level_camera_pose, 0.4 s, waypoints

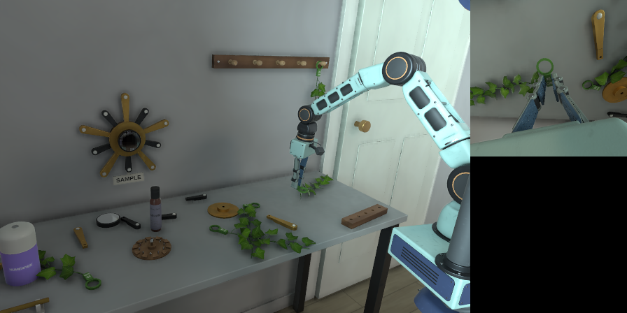R 269 530 1274, -5 100 8, -67 3 -74, 16. Base. Camera 635, 2 32 95, 100 -5 0
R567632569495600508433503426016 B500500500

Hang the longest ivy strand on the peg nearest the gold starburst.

R564617569485596525466519408013
